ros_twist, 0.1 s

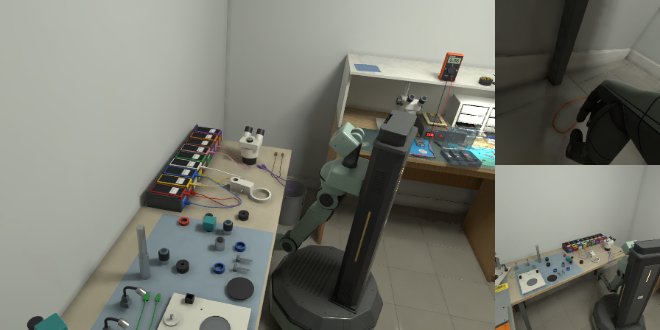R 703 -37 73, 15 18 -97, 75 -67 -1, 5, tips 22 39 129, 24 74 130, 8 52 90, -13 49 79. Base. Camera -261 1438 1745, 41 -75 -52, -85 -52 6

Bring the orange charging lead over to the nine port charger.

twist: {linear: {x: 0.030, y: -0.015, z: -0.075}, angular: {x: -0.01, y: -0.01, z: 0.09}}
gripper: {position: 0.005}
thumb: {thumb_x: 0.000, thumb_y: 0.000, thumb_z: 0.000}
index: {index_x: 0.000, index_y: 0.000, index_z: 0.000}
middle: {middle_x: 0.000, middle_y: 0.000, middle_z: 0.000}
ring: {ring_x: 0.000, ring_y: 0.000, ring_z: 0.000}
cmd_vel: {linear: {x: 0.000, y: 0.000}, angular: {z: 0.00}}
